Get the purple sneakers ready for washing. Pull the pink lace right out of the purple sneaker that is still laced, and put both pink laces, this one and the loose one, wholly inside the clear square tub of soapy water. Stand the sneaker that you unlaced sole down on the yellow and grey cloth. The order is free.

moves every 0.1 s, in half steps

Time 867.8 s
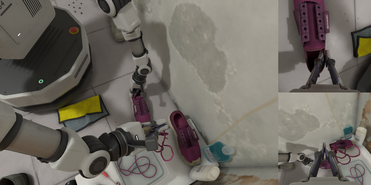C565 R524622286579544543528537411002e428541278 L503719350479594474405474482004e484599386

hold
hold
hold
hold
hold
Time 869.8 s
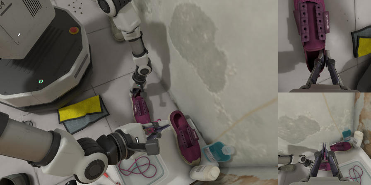C565 R524615283580542542528536411002e425538277 L503719350479594474405474482004e484599386

hold
hold
hold
hold
hold
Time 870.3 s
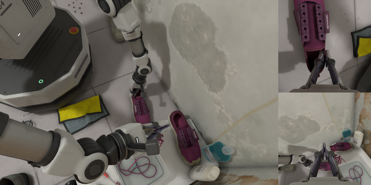C565 R524615283580542542528536411002e425538277 L503719350479594474405474482004e484599386

hold
hold
hold
hold
hold
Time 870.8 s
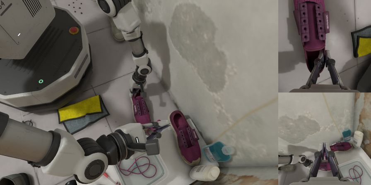C565 R524615283580542542528536411002e425538277 L503719350479594474405474482004e484599386

hold
hold
hold
hold
hold
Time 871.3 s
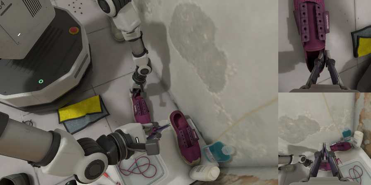C565 R524615283580542542528536411002e425538277 L503719350479594474405474482004e484599386

hold
hold
hold
hold
hold
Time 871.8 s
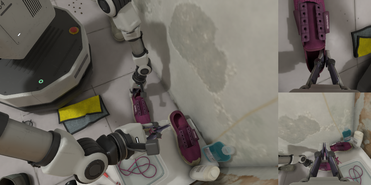C565 R524615283580542542528536411002e425538277 L503719350479594474405474482004e484599386

hold
hold
hold
hold
hold
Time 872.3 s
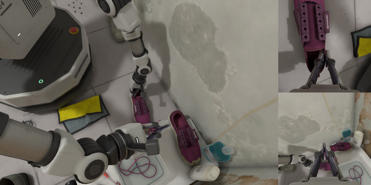C565 R524615283580542542528536411002e425538277 L503719350479594474405474482004e484599386

hold
hold
hold
hold
hold
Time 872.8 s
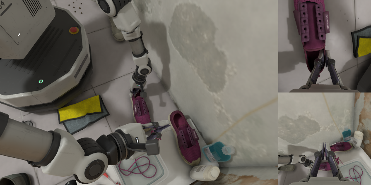C565 R524615283580542542528536411002e425538277 L503719350479594474405474482004e484599386

hold
hold
hold
hold
hold
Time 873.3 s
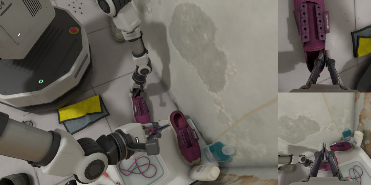C565 R524615283580542542528536411002e425538277 L503719350479594474405474482004e484599386

hold
hold
hold
hold
hold
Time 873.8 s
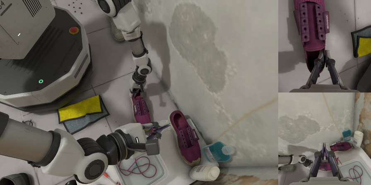C565 R524615283580542542528536411002e425538277 L503719350479594474405474482004e484599386

hold
hold
hold
hold
hold
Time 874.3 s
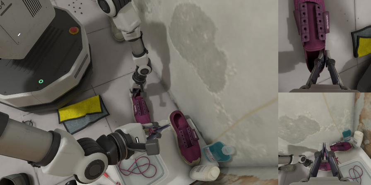C565 R524615283580542542528536411002e425538277 L503719350479594474405474482004e484599386

hold
hold
hold
hold
hold
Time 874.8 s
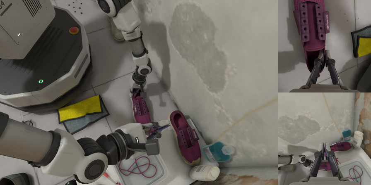C565 R524615283580542542528536411002e425538277 L503719350479594474405474482004e484599386

hold
hold
hold
hold
hold
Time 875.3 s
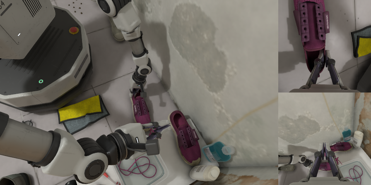C565 R524615283580542542528536411002e425538277 L503719350479594474405474482004e484599386

hold
hold
hold
hold
hold
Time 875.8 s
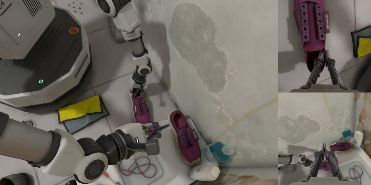C565 R524615283580542542528536411002e425538277 L503719350479594474405474482004e484599386

hold
hold
hold
hold
hold
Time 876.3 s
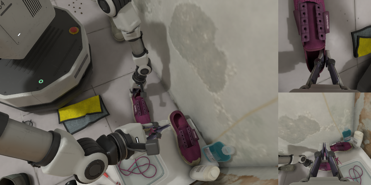C565 R524615283580542542528536411002e425538277 L503719350479594474405474482004e484599386

hold
hold
hold
hold
hold
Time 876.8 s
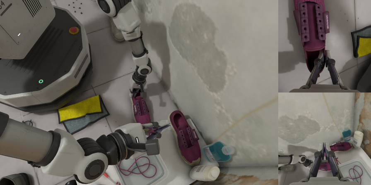C565 R524615283580542542528536411002e425538277 L503719350479594474405474482004e484599386

hold
hold
hold
hold
hold
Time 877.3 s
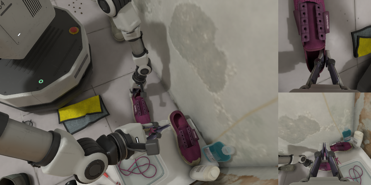C565 R524615283580542542528536411002e425538277 L503719350479594474405474482004e484599386

hold
hold
hold
hold
hold
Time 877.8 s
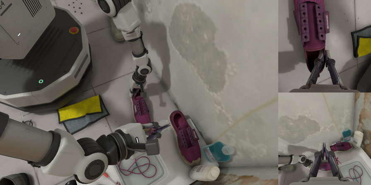C565 R524615283580542542528536411002e425538277 L503719350479594474405474482004e484599386

hold
hold
R490496481492498498500 L499502502499500502526
R482494462485498498500
R476492452481498496500
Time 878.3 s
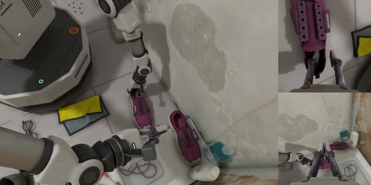C565 R522614278580543541529530409002e422538275 L503720350478594474405473482032e484599386

R475494454479498497500
R476496452479498497500
R476494452480498498500 L500494500
R475494451480498498500 L505474507
R476494452479498497500 L510450515
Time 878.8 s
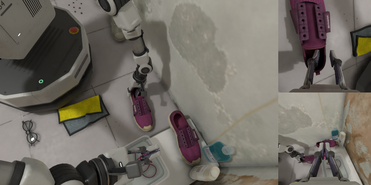C565 R516614265581548534532513406002e413539267 L504716351478594474405473482032e484597386

R477498455477498496500 L513436519
R478510458479498497500 L514432520
R482524467485502503500 L510432524498500499500
R488538477492508507500 L506432531499500497500
R492548489495510509500 L495428541497498494500
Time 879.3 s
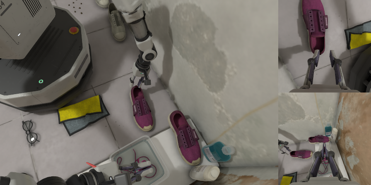C565 R511620256581553526530500405002e408541261 L507699357480594473405475482032e483580388

R494552494497510510500 L488424553494498490500
R497552498497510510500 L482420561493496487500
R497552498495510509500 L481420563494496485500
R498552499495508509500 L481420563494498485500
R497552501498508508500 L481420563493498487500
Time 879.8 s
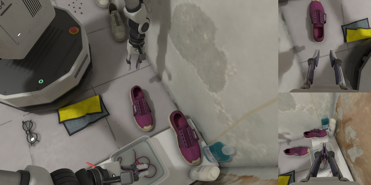C565 R511634255578560518523500403002e414545261 L502678373494594467403486480032e477556394

R499550502498508508500 L480420564493496487500
R499550502497508510500 L480420564493496487500
R499548502497506510500 L481422563493498487500
R498546503498506508500 L482426561493498487500
R500548504500506509500 L483438550495498488500
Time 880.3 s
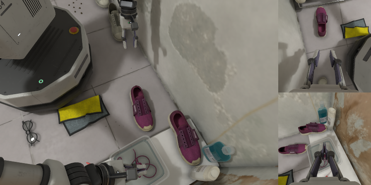C565 R511647255574566513517500401002e421550263 L498658389506592460403497477032e470535411

R500546504499504511500 L487454536496498491500
R501548503497504510500 L493476521
R501548503498506508500
R501546503498506508500
R501538503498504508500
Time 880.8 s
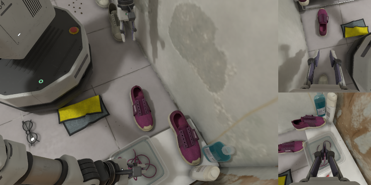C565 R511660256569572509513500401002e429556265 L496654392509591459403500477032e468529419

R499522502
R499506502
hold
R499498502
hold
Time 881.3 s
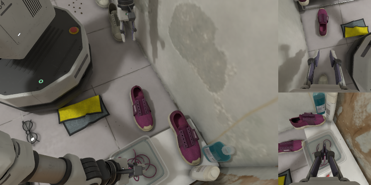C565 R511662256568573508512500401002e431557266 L496654392509591460403500477032e468529419

hold
hold
hold
hold
hold
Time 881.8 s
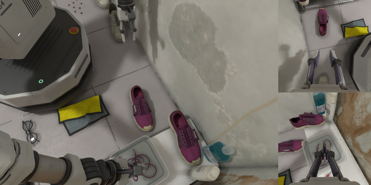C565 R511662256568573508512500401002e431557266 L496654392509591460403500477032e468529419

hold
hold
R501516503500502504500
R505536503500502509500
R507546504499502511500
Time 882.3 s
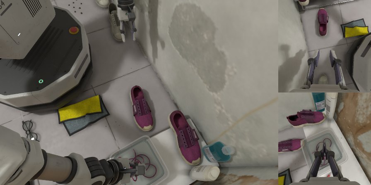C565 R512668257565576508512500401002e434560267 L496654392509591460403500477032e468529419

R504546505497500510500
R504546505497500510500
R505546503499500511500
R505546503499502511500
R505546503499502511500
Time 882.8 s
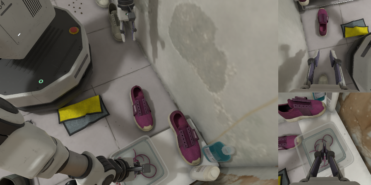C565 R513680257557582506511500401002e442568271 L496654392509591460403500477032e468529419

R507546504499502511500
R505544503499500511500
R505542503498500508500
R504538505498502508500
R501522503
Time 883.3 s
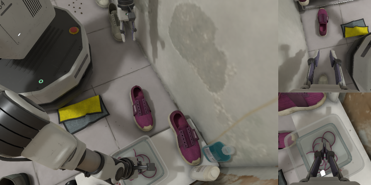C565 R515692258550586505510500401002e448578274 L496654392509591460403500477032e468529419

R500504500
hold
hold
R499498502500500500530
hold
hold
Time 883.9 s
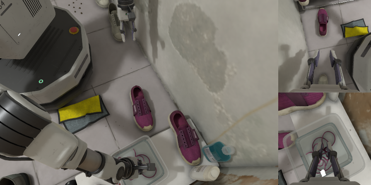C565 R515692258550587505510500401023e448579275 L496654392509591460403500477032e468529419

hold
hold
hold
hold
R493472508
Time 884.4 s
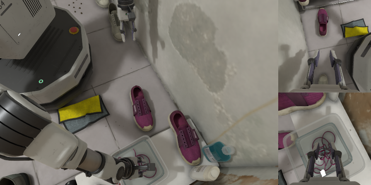C565 R515692258550587505510500401033e448579275 L496654392509591460403500477032e468529419

R488444514
R483422518
R481422521500498500500
R482430531499496502500
R485440540501492503500
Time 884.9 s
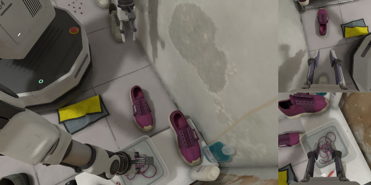C565 R512677262550586505511499401033e443562276 L496654392509591459403500477032e468529419

R488460550502480505500
R492482560501470507500
R494496568502464508500
R494500572502462508500
R494502572502460508500
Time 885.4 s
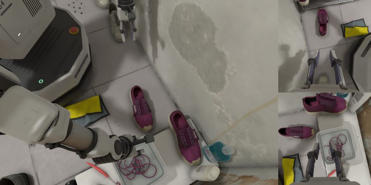C565 R509670278542589517536501407033e444556283 L496654392509591460403500477032e468529419

R495504573502460508500
R495504573502462508500
R495502573502462508500
R495502573502462508500
R496504571502462508500
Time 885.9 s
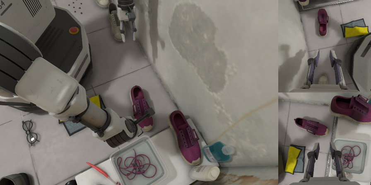C565 R508671297527592530565506424033e450557295 L496654392509591460403500477032e468529419

R495506570502462508500
R497510567502462508500
R498516565502462508500
R501522563502462508500
R502528558502464508500
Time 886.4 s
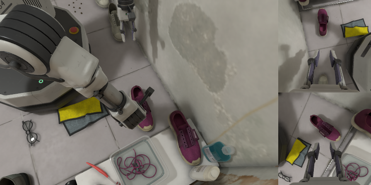C565 R508675315508593537586513450033e457562308 L496654392509591460403500477032e468529419

R503536557502464508500
R504540555502462508500
R505542553501462507500
R505544553501464507500
R505544553503464506500
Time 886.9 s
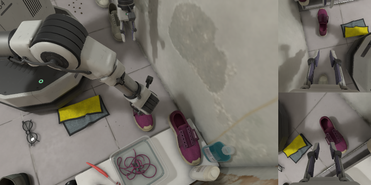C565 R509686329487592537596520482033e463577318 L496654393509591459403500477032e468529419

R503544552503462506500
R503544552502462508500
R504542550501466507500
R504540546502468505500
R504532537502474505500
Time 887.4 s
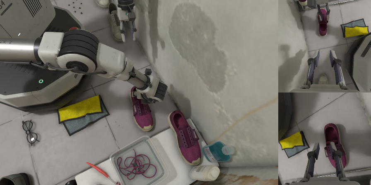C565 R509696341471590532596527511033e466596327 L496654393509591459403500477032e468529419

R503522527501480503500
R501510514
hold
R498500499500500500500
hold
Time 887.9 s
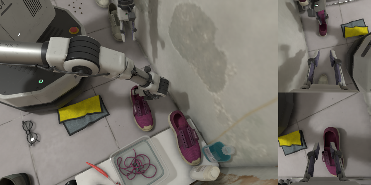C565 R510700346466589528593529522033e466603329 L496654393509591459403500477032e468529419

hold
R492518507
R480540514
R474554518
R475552516
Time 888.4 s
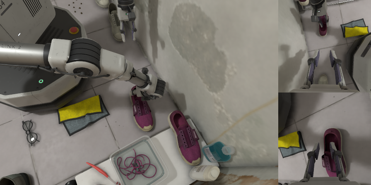C565 R507707348465589528593529522033e466607330 L496654393509591459403500477032e468529419

R479544513
R484534512
R487528511
R488524509
R493516505
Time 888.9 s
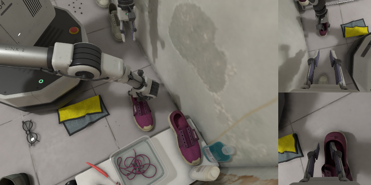C565 R503717351465589528593529523033e465613331 L496654393509591459403500477032e468529419

hold
hold
hold
R500498500500500500468
hold
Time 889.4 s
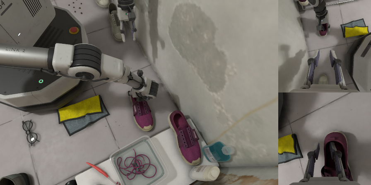C565 R503718351465589528593529522027e465614331 L496654393509591459403500477032e468529419

hold
hold
R498498499
hold
hold
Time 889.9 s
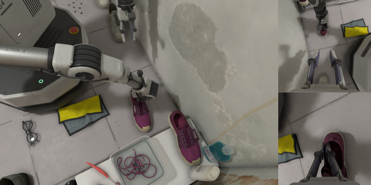C565 R502718351465589529593529523004e465614331 L496654393509591459403499477032e468529419

hold
R492472498
R485450498
R480440495499504497500
R472448493500508500500
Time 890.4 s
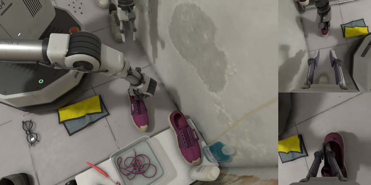C565 R499710351467590529594528521003e466603332 L496654393509591459403499477032e468529419

R466462490500520500500
R461474487500530500500
R458484485498536499500
R456486484498538499500
R453488482498540499500
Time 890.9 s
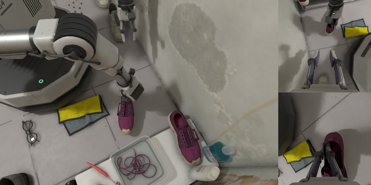C565 R489705347477590538596528492003e465587331 L496654393509591459403499477032e468529419

R453490482500540500500
R452492484500538500500
R452494487498538499500
R451496489497538501500
R451498489497538501500
